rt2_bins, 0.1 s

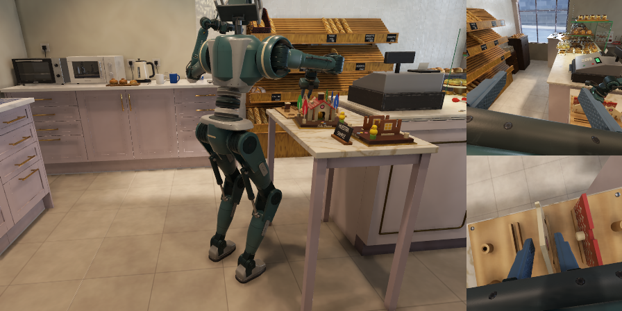R 588 -19 948, 28 38 -88, 80 -59 0, 32. L 363 352 1353, 91 -39 -12, -41 -88 -24, 110. Base. Camera -1009 -1085 1226, 64 69 -34, 73 -68 -1

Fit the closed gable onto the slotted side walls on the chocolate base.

0 128 128 128 128 128 128 238 128 128 128 128 128 128 0 128 128 128
